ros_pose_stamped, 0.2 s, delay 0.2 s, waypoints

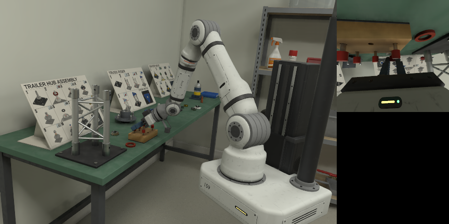R 193 -571 62, 56 -60 -57, 72 69 -1, 16. Base. Camera 764 583 490, -53 -81 -26, -84 53 7
pose: {position: {x: 0.1934, y: -0.5712, z: 0.0623}, orientation: {x: 0.348, y: 0.816, z: -0.185, w: 0.424}}
gripper: {position: 0.0164}
base: {forward: 0.0000, left: 0.0000, turn_left: 0.000}

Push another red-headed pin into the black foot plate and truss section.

pose: {position: {x: 0.1933, y: -0.5713, z: 0.0686}, orientation: {x: 0.350, y: 0.815, z: -0.182, w: 0.424}}
gripper: {position: 0.0000}
base: {forward: -0.0002, left: 0.0000, turn_left: 0.001}
